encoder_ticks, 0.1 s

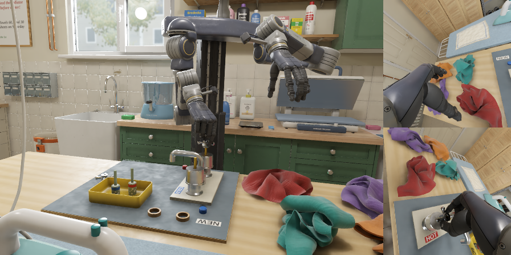R joints 64 -6 -54 123 11 -85 -23, 402 -194 141, 0 0 -100, 97 25 0, 8, tips 15 30 124, 16 61 125, 6 45 63, -10 43 56, -22 42 51. L joints 10 82 -73 86 45 -93 68, 546 -15 310, 0 0 -100, -100 0 0, 96, tips 15 12 123, 21 -106 124, 4 -106 125, -13 -107 122, -28 -104 102. Torso joints 721. Base. Camera 1223 -492 352, -94 28 -18, 28 96 3
2772,1984,1435,3446,2168,1075,1783,8,15,30,124,16,61,125,6,45,63,-10,43,56,-22,42,51,2163,2978,1214,3031,2560,986,2817,96,15,12,123,21,-106,124,4,-106,125,-13,-107,122,-28,-104,102,721,0,0,2048

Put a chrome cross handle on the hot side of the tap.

2772,1984,1435,3446,2168,1075,1782,0,17,47,119,18,45,120,6,45,63,-11,43,55,-21,41,51,2163,2978,1214,3031,2560,986,2817,96,15,12,123,21,-106,124,4,-106,125,-13,-107,122,-28,-104,102,721,0,0,2048
